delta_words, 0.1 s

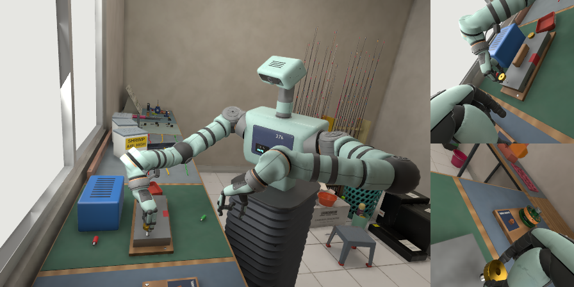R -148 492 690, 0 100 1, 58 1 -81, 13, tips 12 21 104, 12 56 105, 5 38 53. L 90 391 639, 0 100 0, 99 0 -14, 27, tips 13 -12 105, 13 -66 105, 5 -36 62. Base. Camera 569, 3 29 96, 99 -12 0

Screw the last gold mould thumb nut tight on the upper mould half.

R down 7 near 1 close 13t501513497i502485495m500500500 L right 0 open 1t500500500i500500500m500500500 B500500500
